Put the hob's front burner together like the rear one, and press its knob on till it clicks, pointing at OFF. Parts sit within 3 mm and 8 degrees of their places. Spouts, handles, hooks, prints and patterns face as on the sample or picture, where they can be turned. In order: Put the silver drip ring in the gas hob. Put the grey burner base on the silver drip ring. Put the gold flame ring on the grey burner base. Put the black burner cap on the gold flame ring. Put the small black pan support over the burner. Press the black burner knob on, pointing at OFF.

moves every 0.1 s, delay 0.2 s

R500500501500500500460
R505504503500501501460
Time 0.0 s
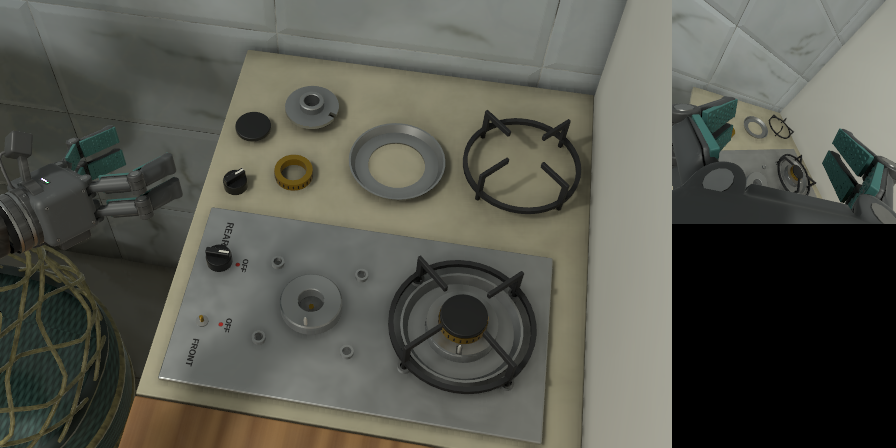C557 R447708410574518565566461436112e329684279

R512510507500502503460
R523518513500504506460
R532526518500508511460
R536530521500510514460
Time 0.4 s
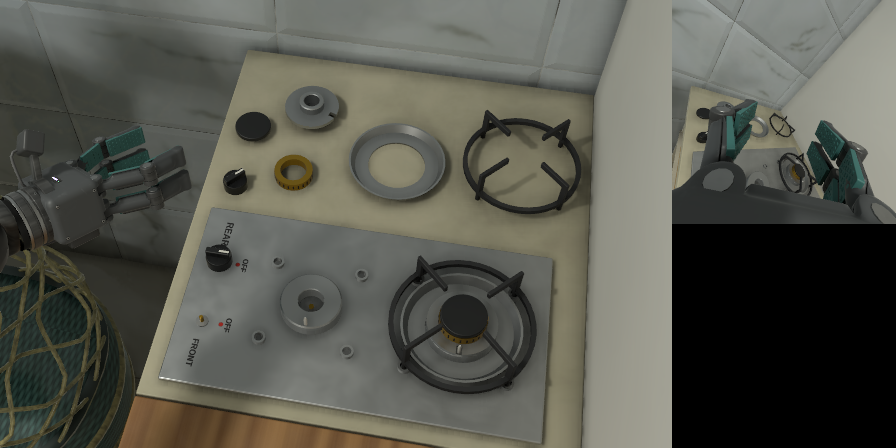C557 R452712412575521562565464434072e338682281

R537530522500511515471
R536530521501511516500
R535529519502512516500
R534528518503512515500
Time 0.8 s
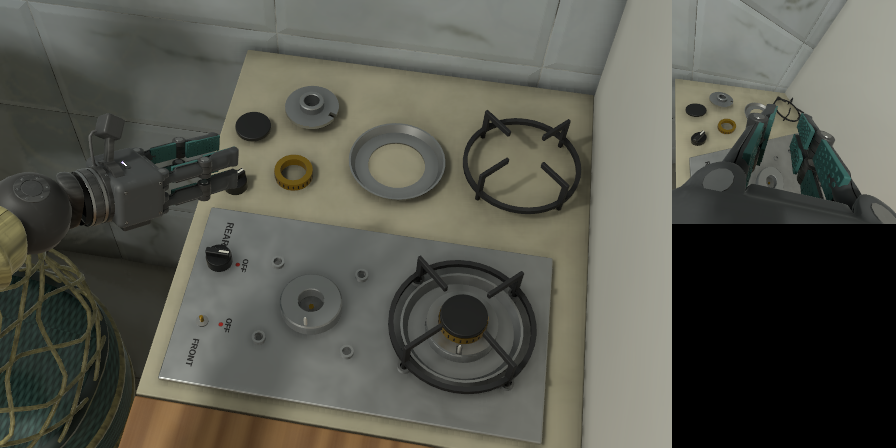C557 R468725421577537551561478424030e362671293

R533527517503512515500
R533526517504512515500
R533526517505511515500
R532526517505511514500
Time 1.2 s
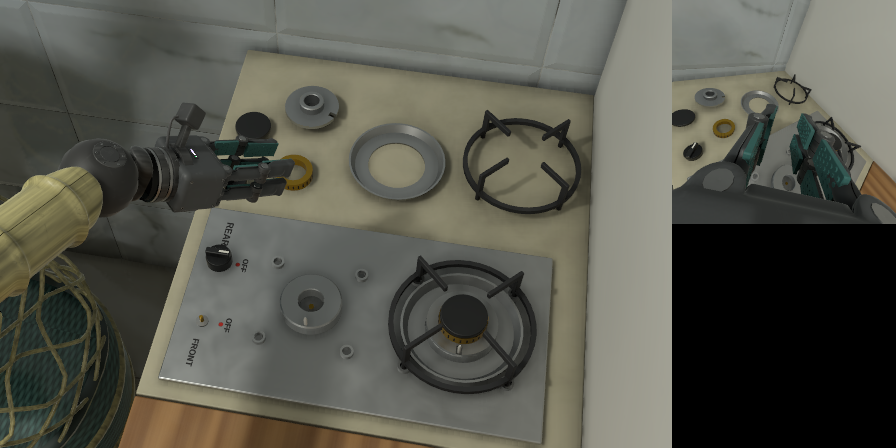C557 R482736428575552540550495413030e382665307

R531526515505511514500
R532526515506511514500
R532526516507511514500
R532527516508511513500
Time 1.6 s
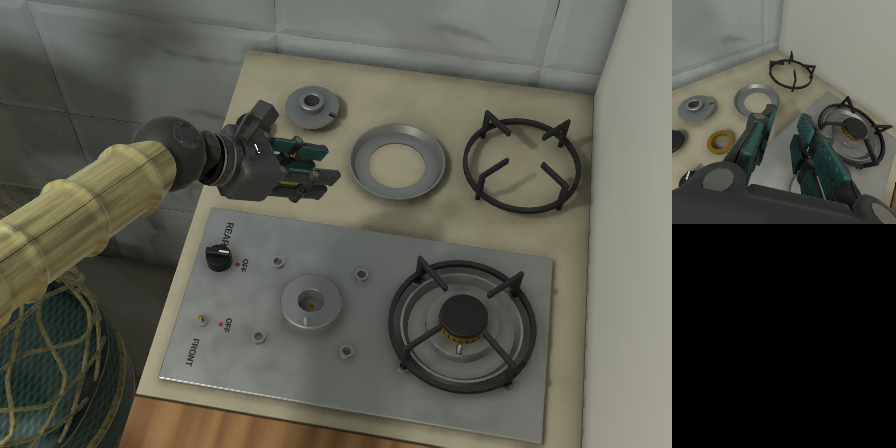C557 R496748435568565534534513407030e398664322

R533528516508512512500
R535529516509512512500
R536530517510511512500
R536531518510511511500
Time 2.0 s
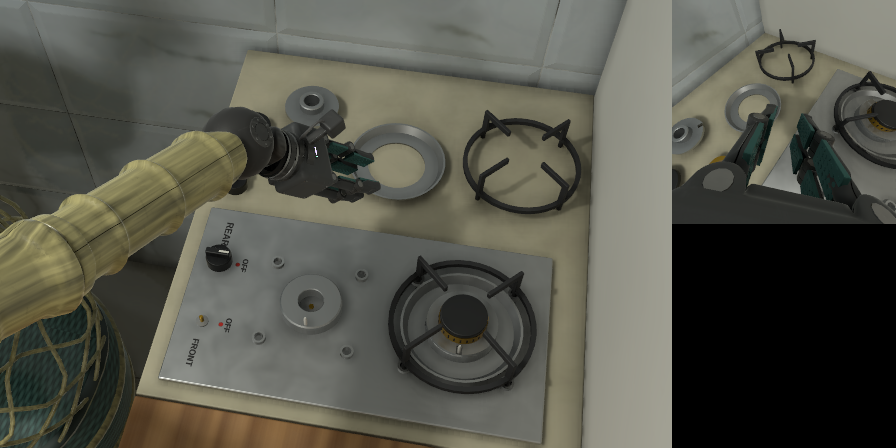C557 R511760442561573531514529405030e412670334

R537531518509510510500
R532526516508508508500
R523518511505505504500
R512509505503503501500
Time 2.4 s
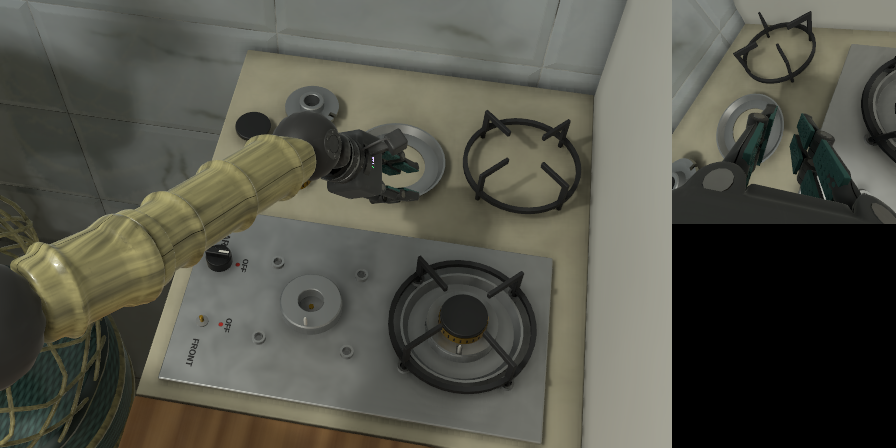C557 R526773449553578534495542410030e425682343

R504503502501501500500
R501500500
hold
hold
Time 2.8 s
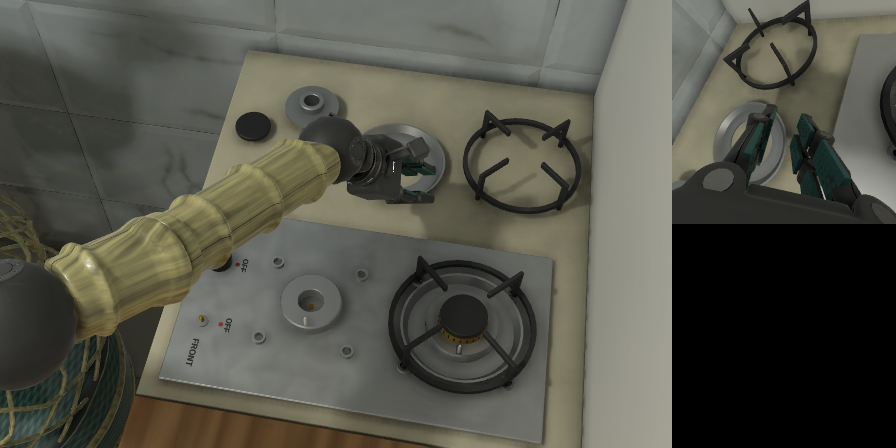C557 R529776450553578534492544411030e427685345

hold
R500500500
R498504501
R496509501
R495513502
R496514502500500500482
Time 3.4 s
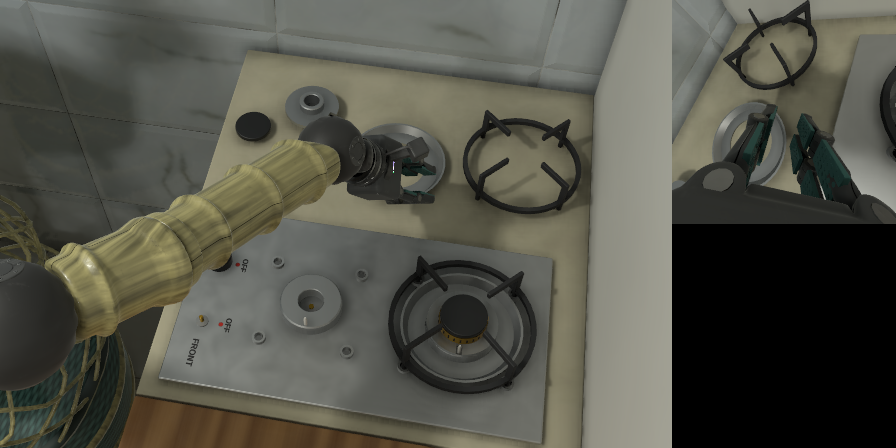C557 R529777451553578534492544411030e428686345

R497513501
R498511500
R499508500
R500506501
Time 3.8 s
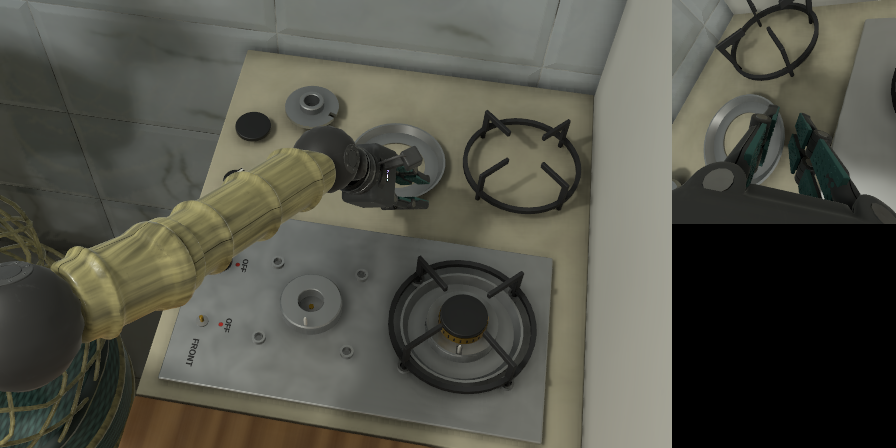C557 R528782451553578534492544411011e429688346

R500503501
hold
R500500500
R500500500500500500488
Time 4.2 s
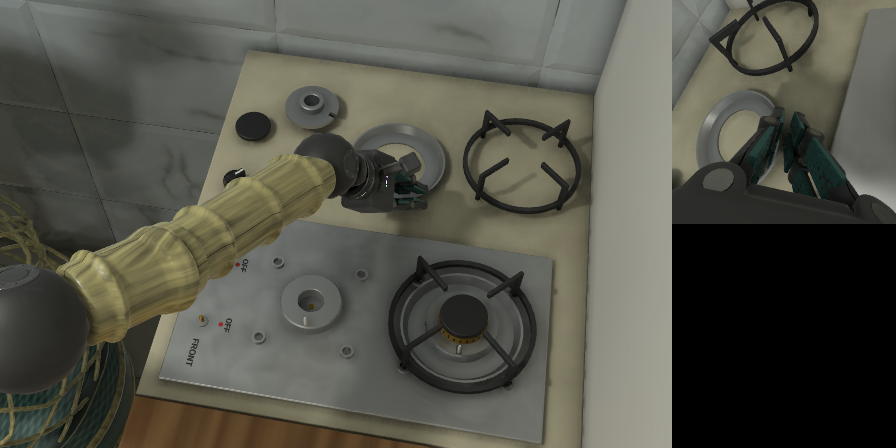C557 R527785451553578534492544411012e429689346

hold
hold
hold
R500498500
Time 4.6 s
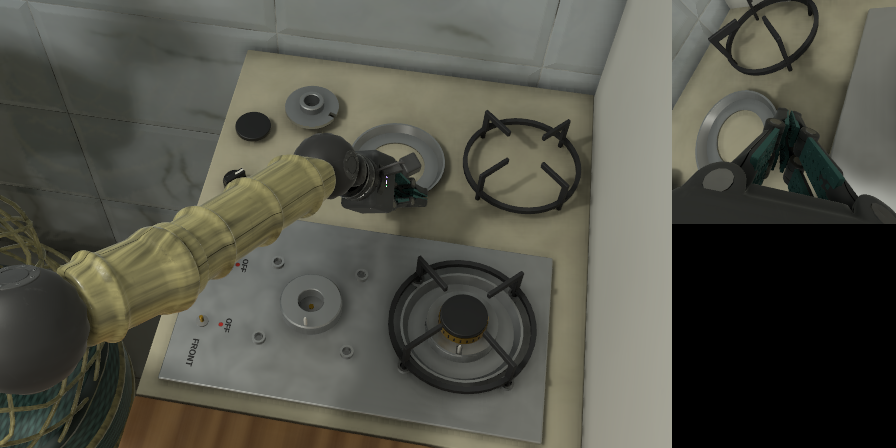C557 R527785451553578534492545411002e429689346

R500490500
R499480499
R493468493500504500500
R486461484500508500500
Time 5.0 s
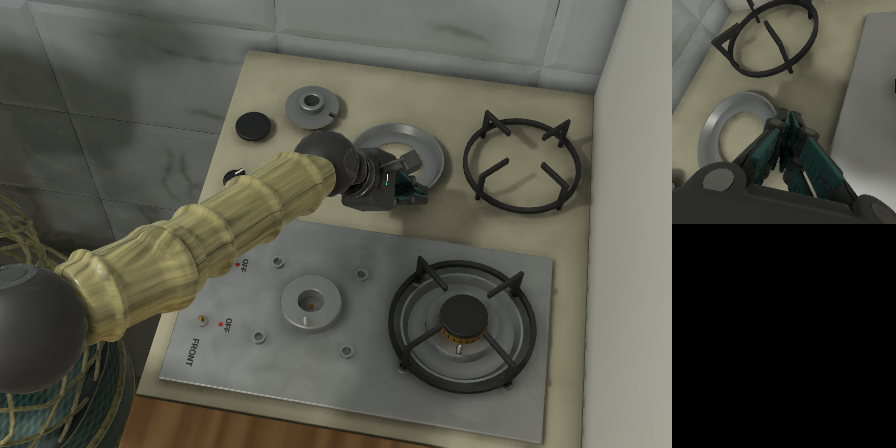C557 R527781451553578534492544411002e428687346

R478465472500511500500
R473476464500512500500
R471487458500512500500
R469493457500512501500
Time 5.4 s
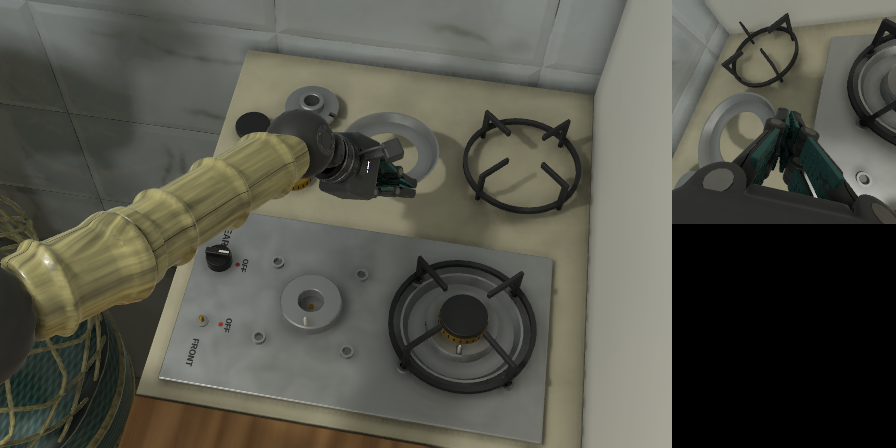C557 R519767440558577526480544413002e418675338

R468497456500513501500
R468500456500514501500
R468501456500514500500
R467502456500514500500
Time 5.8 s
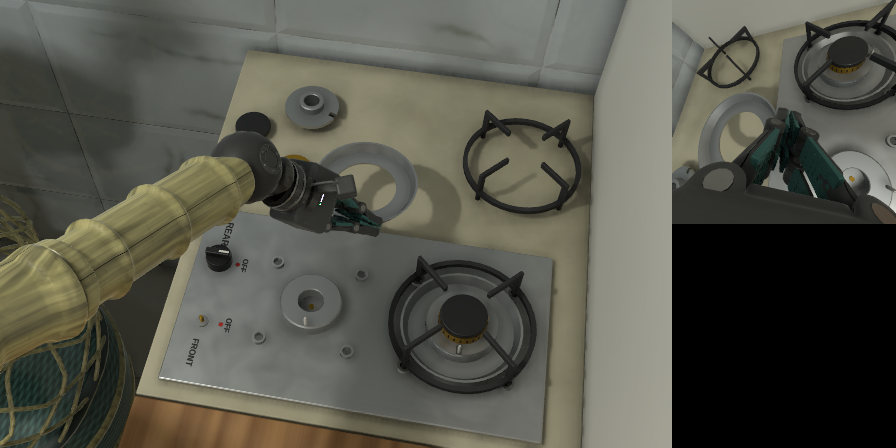C557 R505765422562577515464545418002e405670324

R467503457500513501500
R468505457500513501500
R470508458500512501500
R472508460500511500500
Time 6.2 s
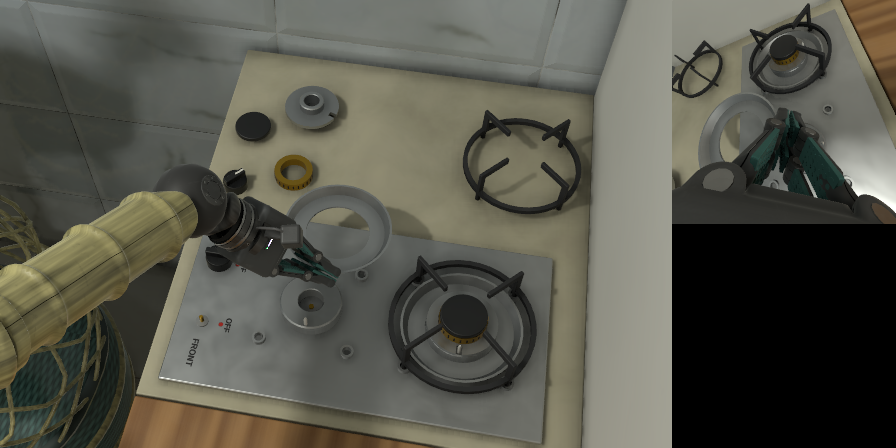C557 R491766403564577503449545427002e393670312

R479507470500508500500
R487506480
R495504491499502501500
R498502497
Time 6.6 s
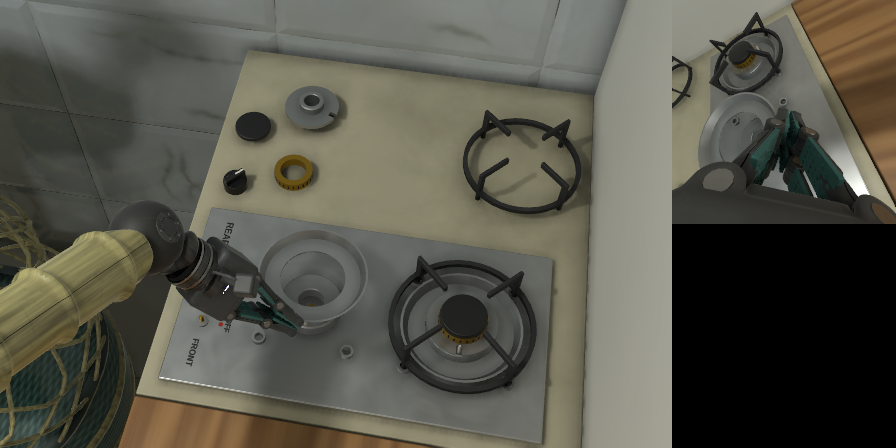C557 R481769390564577496441545433002e383673303

hold
hold
hold
R501504499501500499500
R501510498502500499500
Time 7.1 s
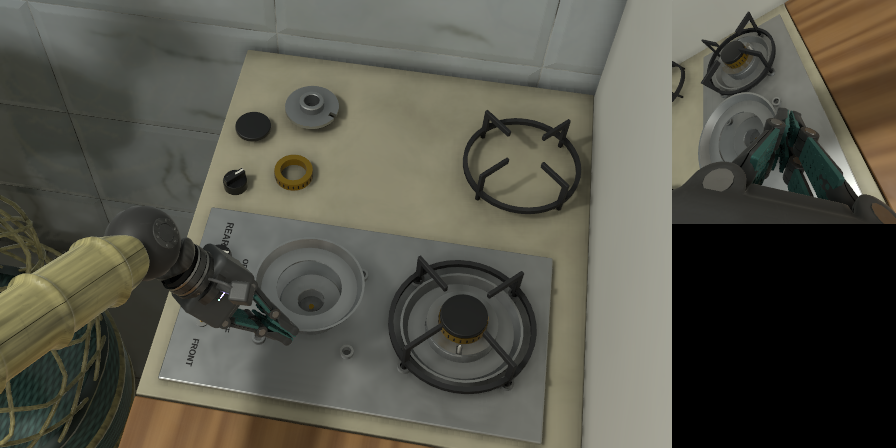C557 R481769389563577495440544434002e383673303

R500514497503500499500
R499514498502500498500
R499514500
R500515501
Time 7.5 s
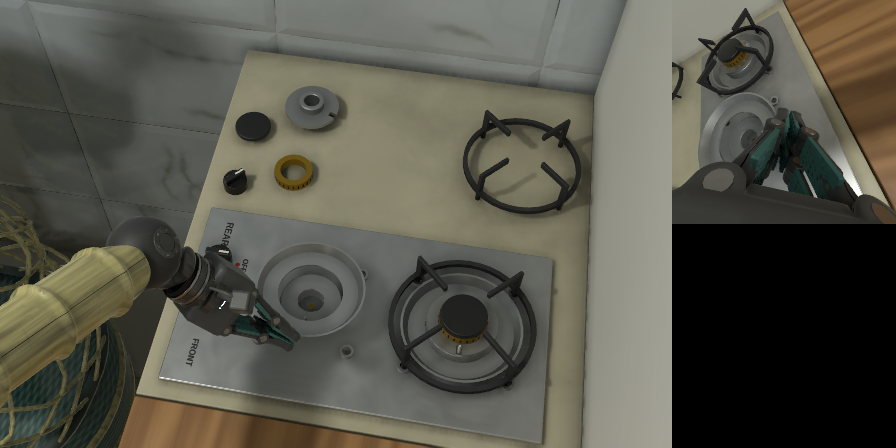C557 R481774388564577497440547435002e383678300

R500515501501499500500
R500514501
R499512500
R500509501
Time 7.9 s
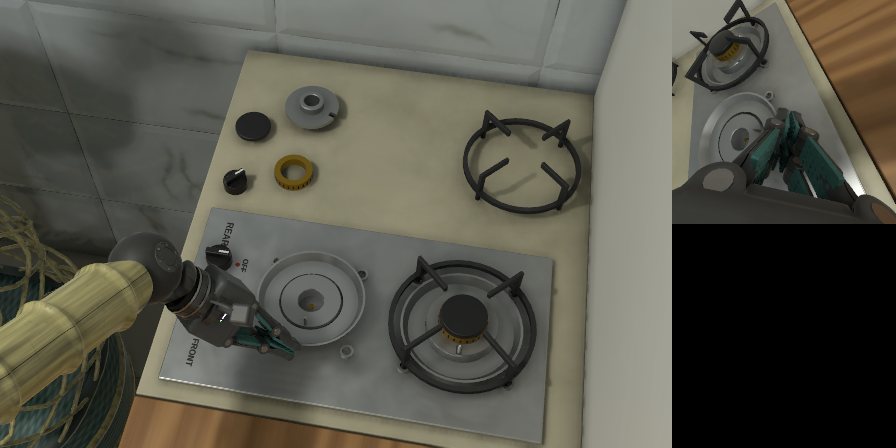C557 R481780388565576498441548435002e386682300

R500505501
R500503501500500500510
R500503500500500501506
hold
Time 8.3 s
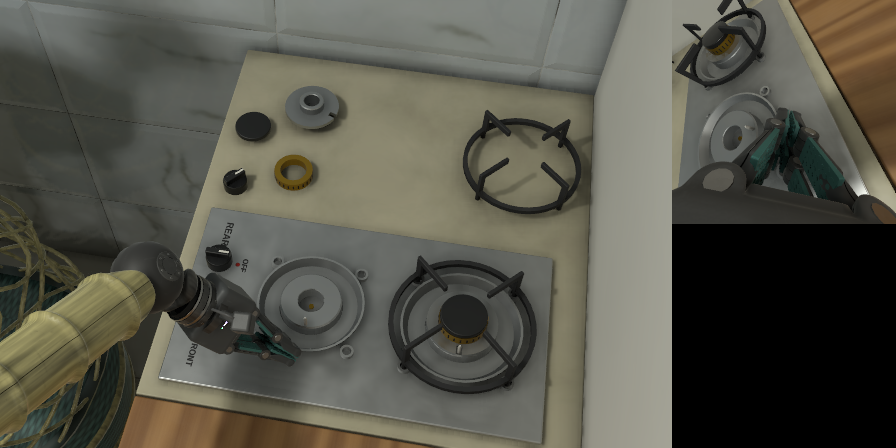C557 R481783388565576498441549435002e386684300

hold
hold
hold
R500491501
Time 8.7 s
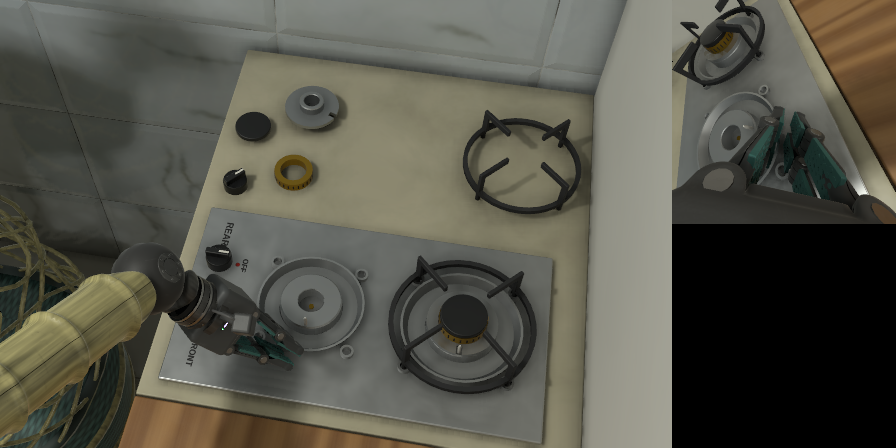C557 R481783388565576498441548435012e387684300

R500480502
R501467510498497500500
R502463521496494501540
R504472536495492502540
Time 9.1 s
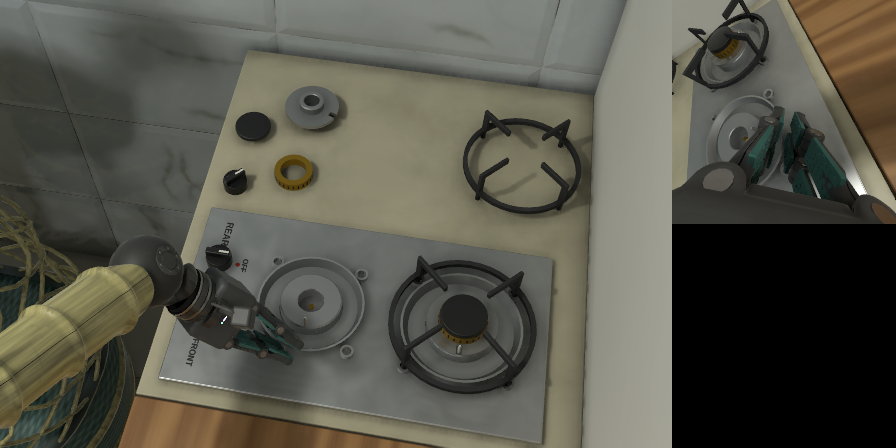C557 R481776390565576498442548434012e385678301

R505485547494490502540
R506494553493488502535
R506498554493487501500
R505499554493486501500
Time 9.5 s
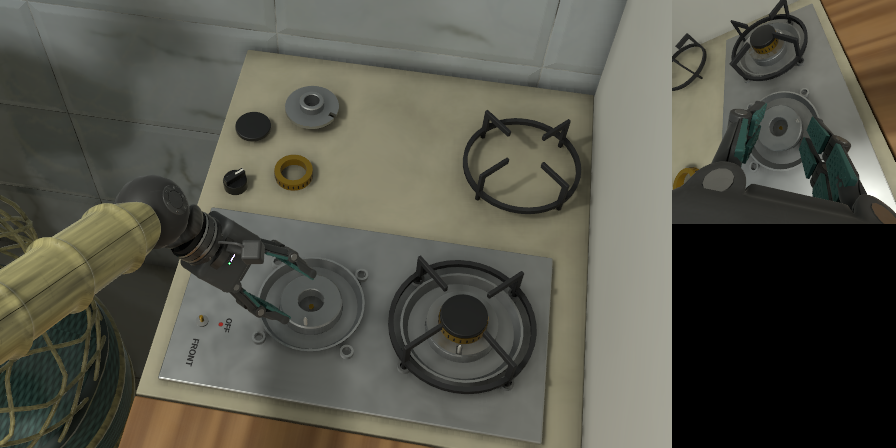C557 R484768408562578501451539422067e394667315

R505500553493486501500
R505500554492486500500
R505500555492486499500
R505500555492485499500
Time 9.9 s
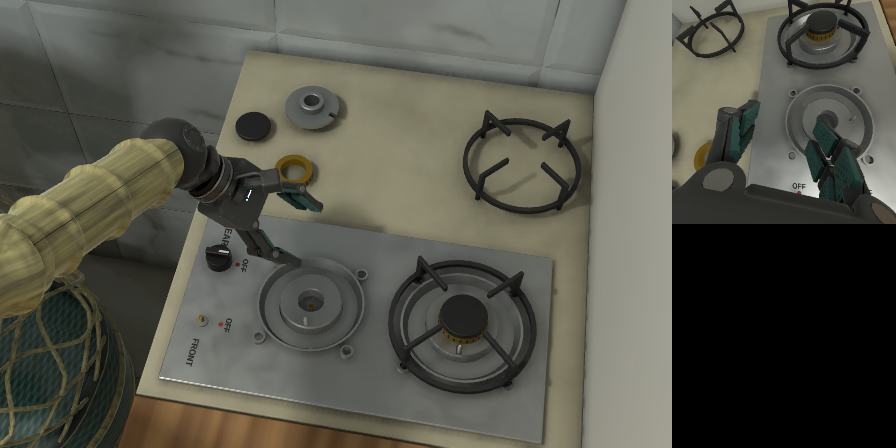C557 R486768431561579504468529410070e407662334

R505499553493485499500
R504499553493486499500
R504500553493486498500
R505500555493486497500
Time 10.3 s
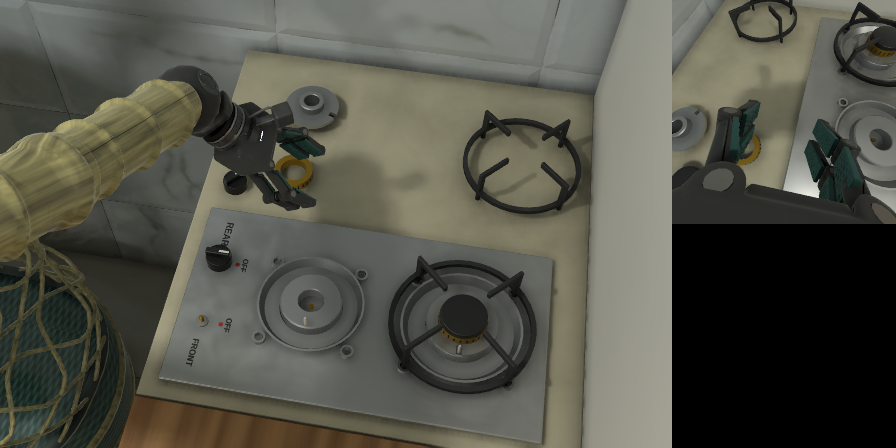C557 R488768454560579508489518402070e417659354

R504501554493486497500
R504502553494487497500
R504504553494487497500
R504506552495488497500
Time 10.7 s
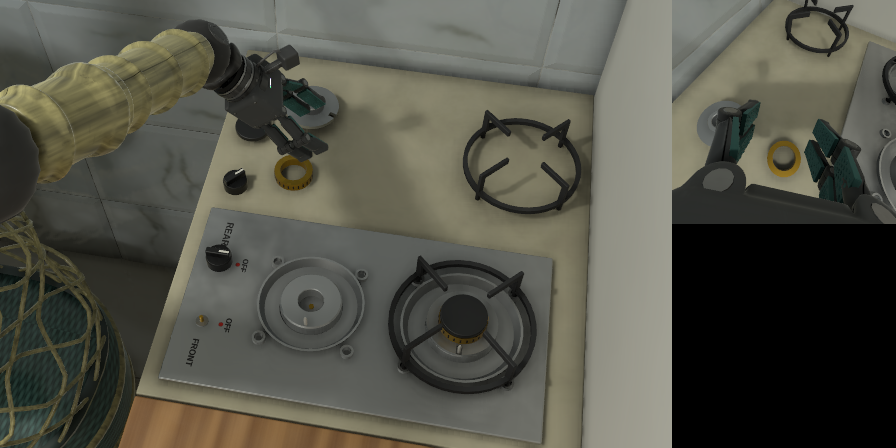C557 R491768477561578512509508401070e424658374

R503507547496490497500e509505543
R503506536497493497500
R502504523498496498500
R501502511
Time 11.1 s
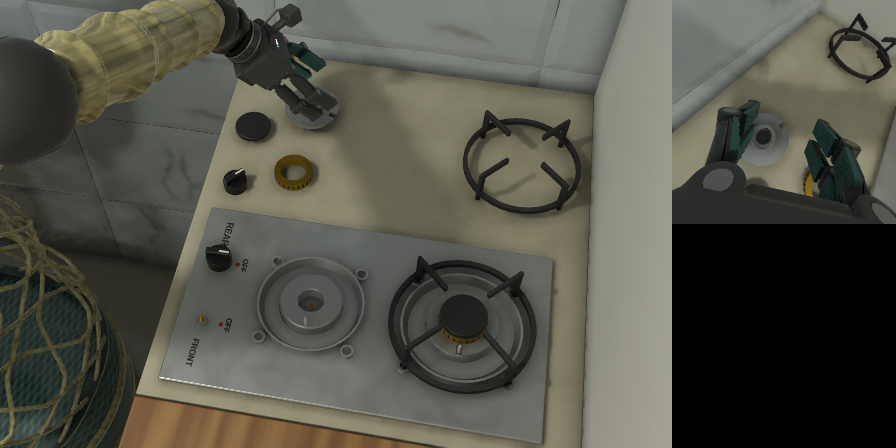C557 R492771497562577515524500403070e428660392

hold
hold
hold
hold
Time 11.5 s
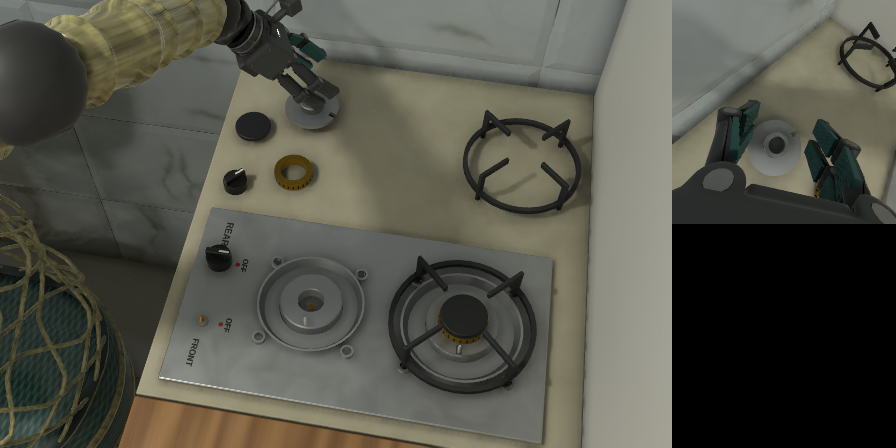C557 R493772500562577515525499403070e428661395

R500505500
R500509500501499500490
R500512500
R500513499
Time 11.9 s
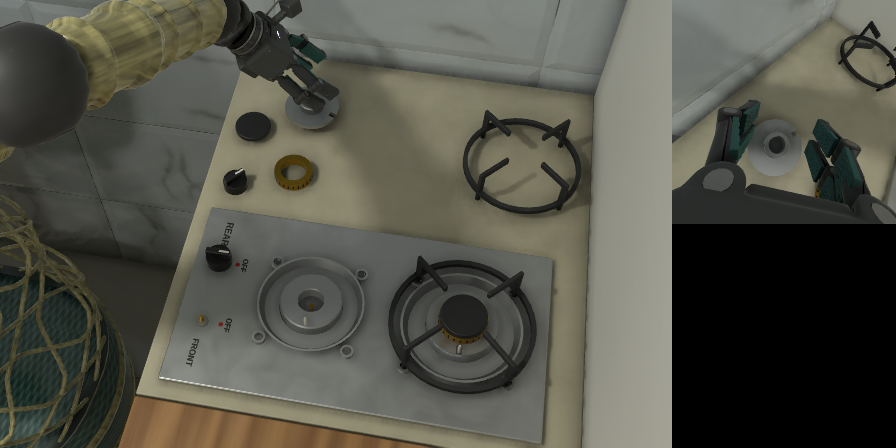C557 R493774500562576516526500403070e429662395

R499512500
R499509500
R500506500
R500503500
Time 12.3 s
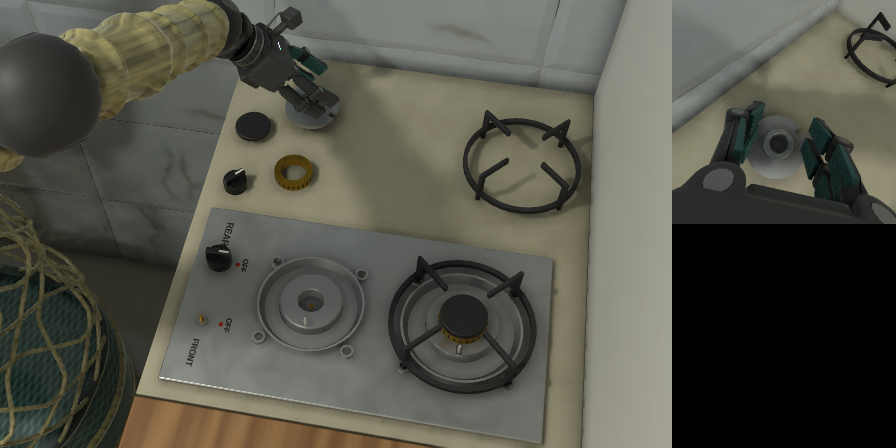C557 R493779500562576517526500403060e431666395

hold
hold
R500500500500500500468
hold
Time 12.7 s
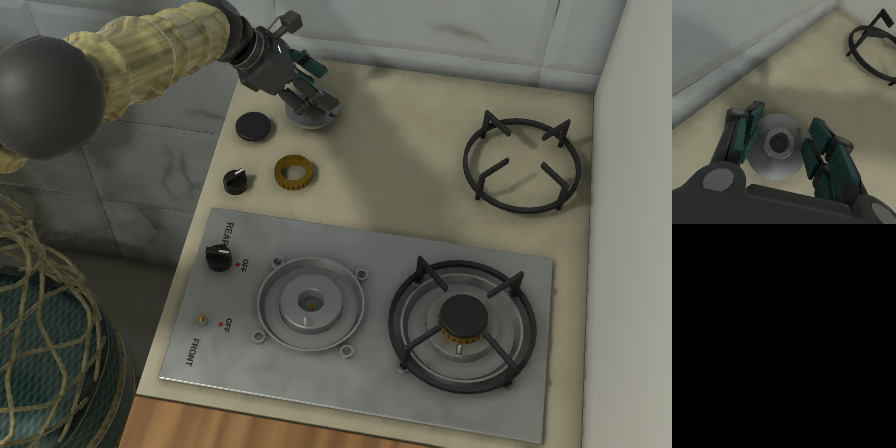C557 R493780500562576517526500403060e431666395

hold
hold
R500498500
R499489500
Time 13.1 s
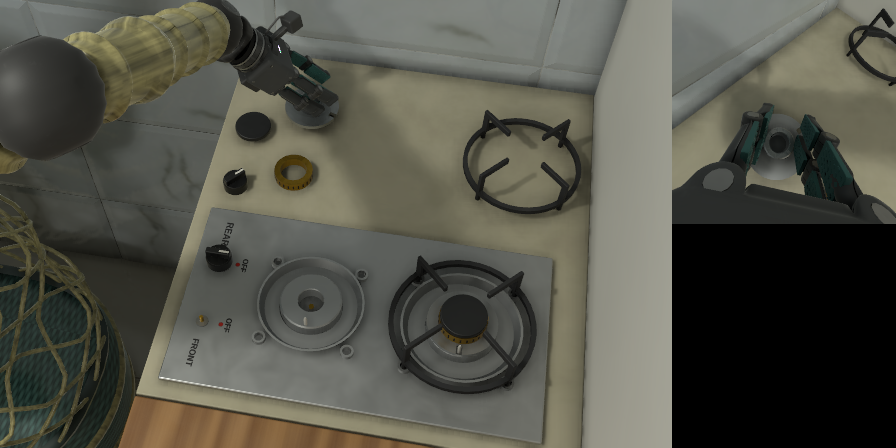C557 R493780500562576517526500403038e431666395

R500479497500501500500
R500469486500507500500
R500466473500513500500
R500474461500516500500
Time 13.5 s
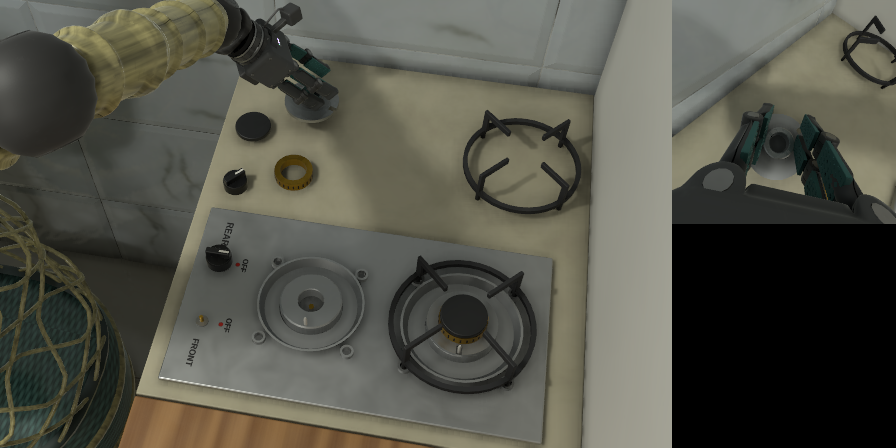C557 R493772497563576514522500402038e428661393

R501485452500518500500
R502495449500519501500e489487484
R502499450500519501500e490490487
R500500453499519500500e492493488
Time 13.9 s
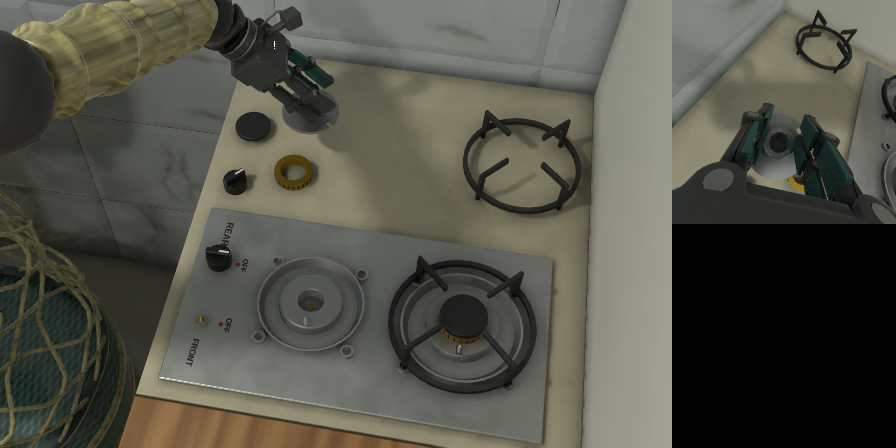C557 R493764478564576499497501400038e422654385

R500500453499519500500e494495488
R501500454500519500500e494495488
R501500454500519500500
R500501454499519500500
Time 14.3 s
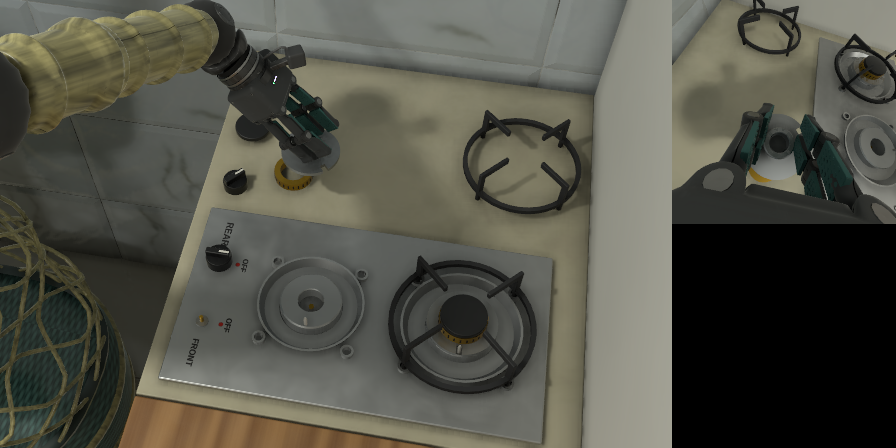C557 R493764459562577482470501405038e419651378

R500501454499520500500
R500501454500519501500
R500501453500519501500
R500502450499519500500
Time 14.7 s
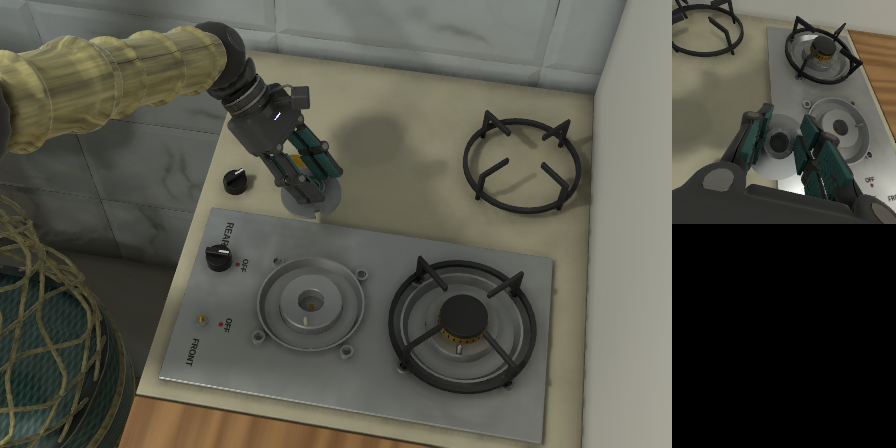C557 R493765439554577465445501416038e417650372

R500504450499518500500
R501506450500518500500
R500508452500517500500
R500507462499512500500
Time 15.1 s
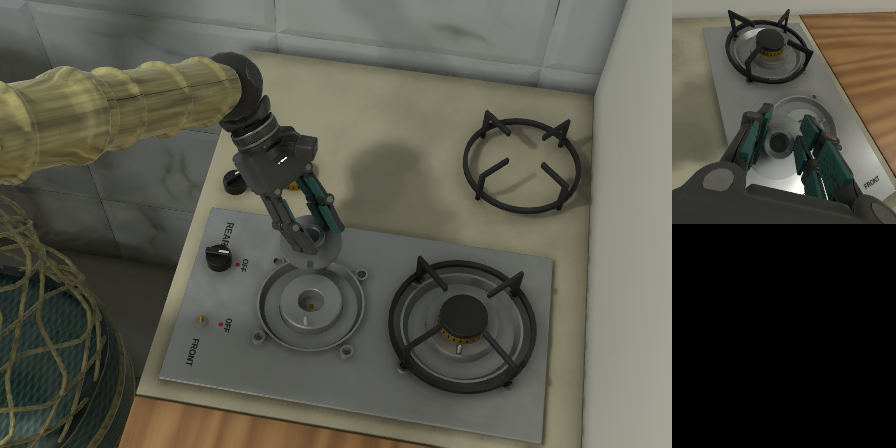C557 R493766418542577452425501434038e415651364

R500505475499506500500
R500502490
R500500497500501500500
hold
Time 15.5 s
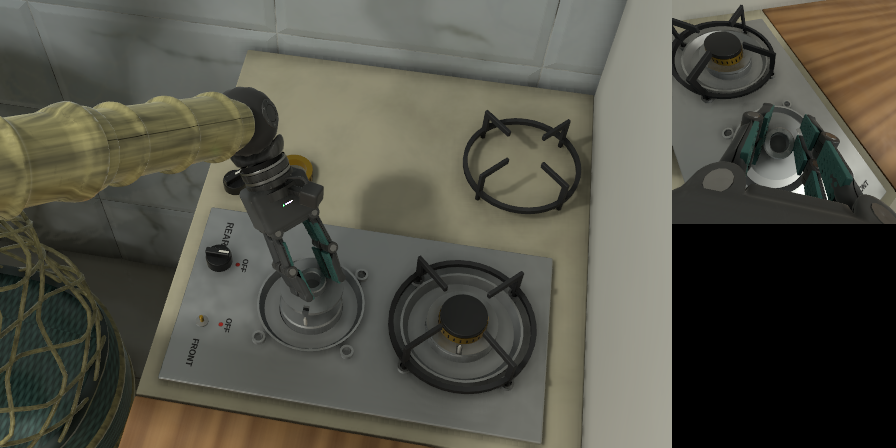C557 R493769406537577447418500443038e414652360

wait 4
R499501501
R499503501
R499505500
R499505500
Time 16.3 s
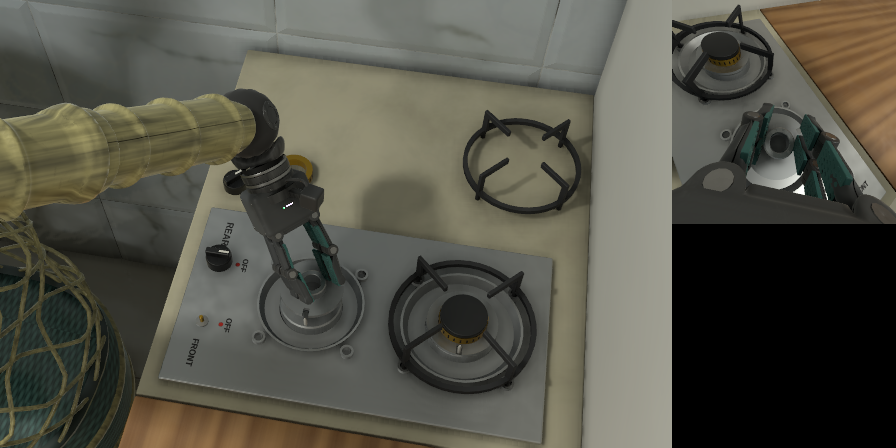C557 R493769406536577447417500444038e414652360

R499505501499500500500
R499505501
R499505501
R500505500
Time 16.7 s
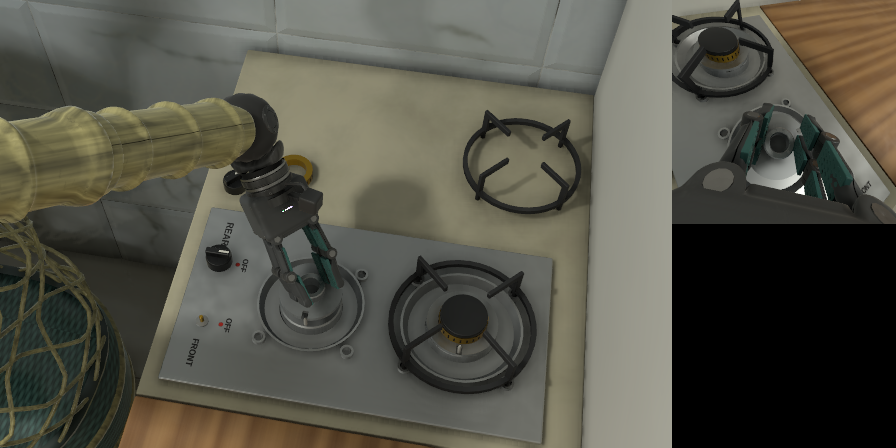C557 R492771406536576447417500444038e415653361

R500505500
R500504501
R500504501
R500505500
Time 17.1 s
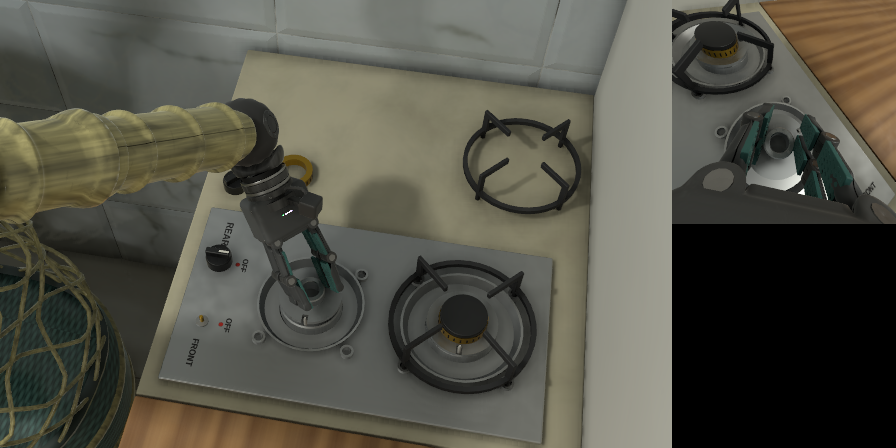C557 R492774406536576446417500444038e416654361

R500505500
R499505501
R499504501
hold
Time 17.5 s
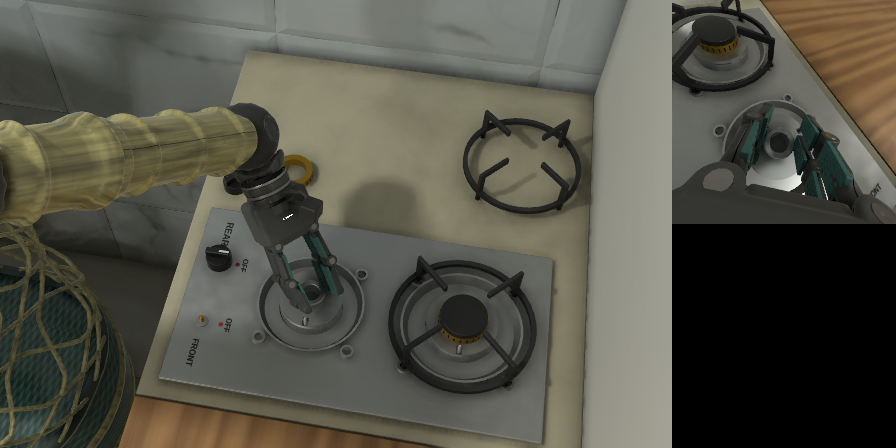C557 R492776406536576446418500443038e417656362

R500502500500500500516
hold
hold
hold
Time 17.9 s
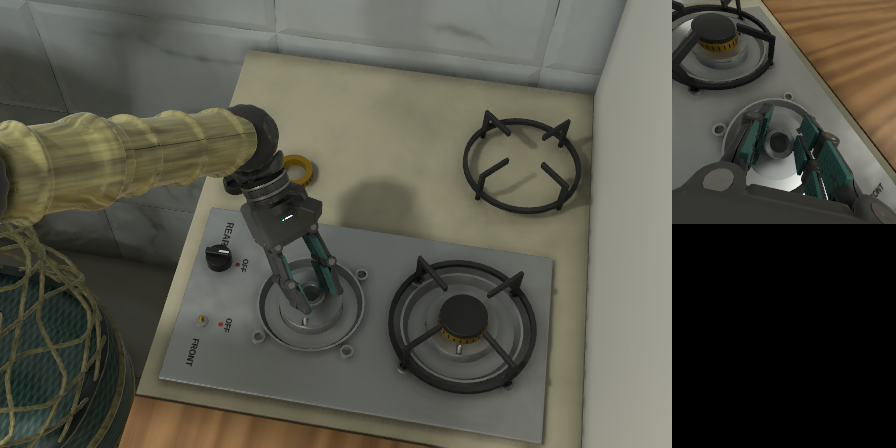C557 R492777406537576446418500443046e418656362

hold
hold
R500491500
R499482503500499500500
R498478516500493500500
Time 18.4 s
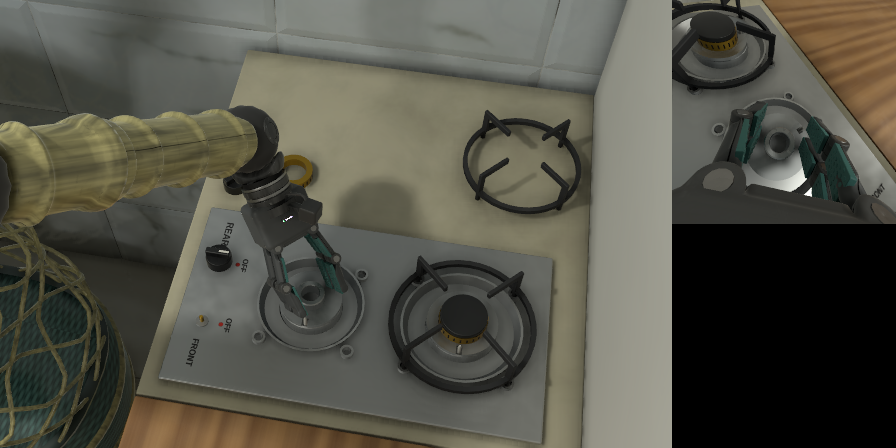C557 R492777406536576446418500443054e417655362

R497480530500487500538
R496488539500484500500
R495496541501483501500
R495499540501483501500
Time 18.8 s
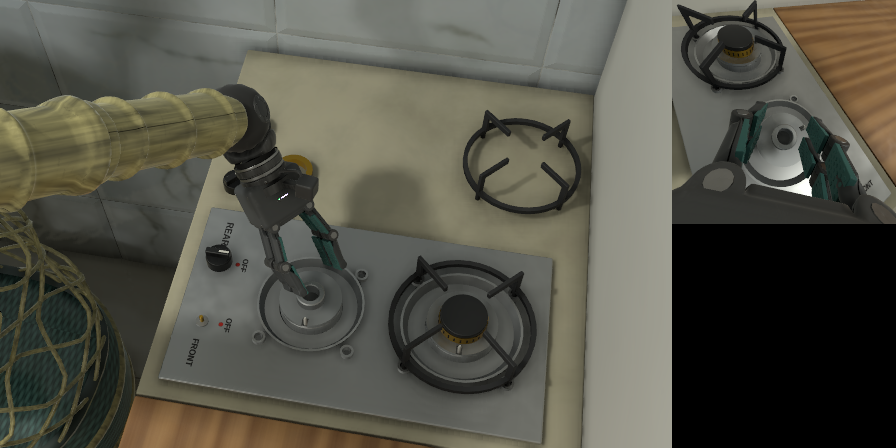C557 R491768415543576452425500433060e414650364

R496500538501483500500
R496501538500482500500
R496501537500482500500
R496502536501483500500
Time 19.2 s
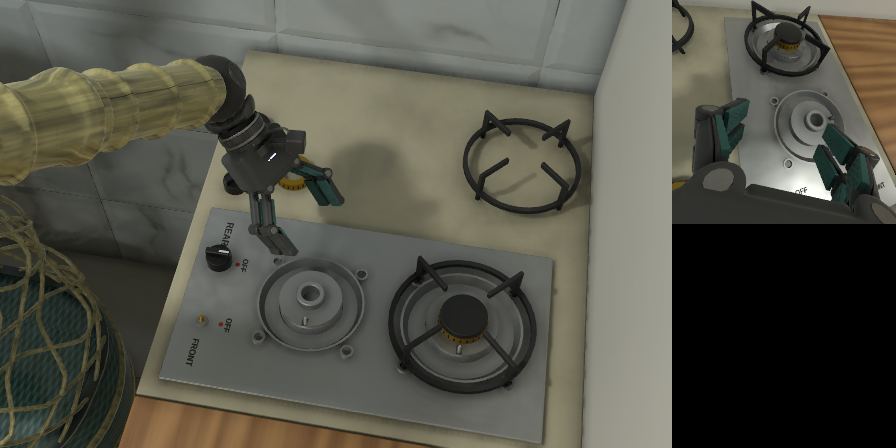C557 R490768432553577465445500417092e416650369

R495504537501483500500
R495507538501482501500
R495509539500482501500
R496512539501483500500
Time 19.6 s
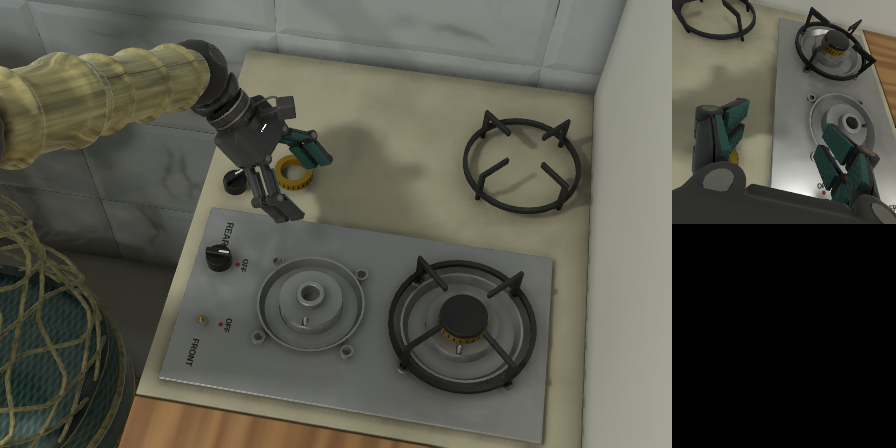C557 R488769448560577479468500405092e418651372

R496514537501485500500
R497512529500489500500
R498509520500494500500
R498505511
